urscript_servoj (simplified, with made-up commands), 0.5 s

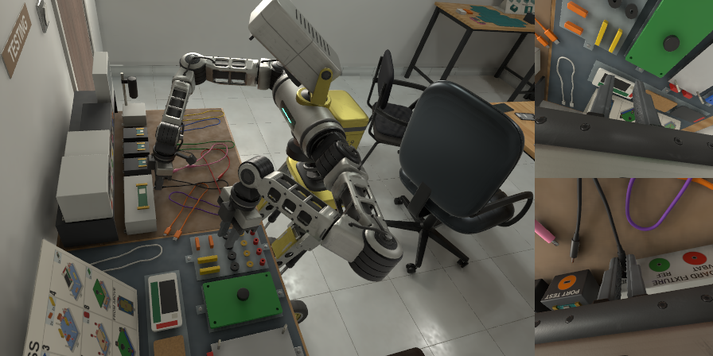R joints 87 21 -102 90 -103 73 -106, 484 -56 33, 18 0 -98, 2 100 0, 9. L joints 117 78 -104 134 -91 90 -111, 352 299 186, 25 7 -96, -25 97 0, 26. Torso joints 371. Base. Camera 523 797 902, -32 -65 -69, -94 30 15
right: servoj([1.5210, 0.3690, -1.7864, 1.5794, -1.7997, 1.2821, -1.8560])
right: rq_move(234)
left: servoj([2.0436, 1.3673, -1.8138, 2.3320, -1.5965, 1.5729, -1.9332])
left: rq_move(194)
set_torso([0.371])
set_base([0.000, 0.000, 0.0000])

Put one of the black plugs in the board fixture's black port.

right: servoj([1.5159, 0.3574, -1.7851, 1.5358, -1.8133, 1.2659, -1.8807])
right: rq_move(255)
left: servoj([2.0403, 1.3615, -1.8161, 2.3224, -1.5970, 1.5699, -1.9369])
set_base([0.000, 0.000, -0.0001])
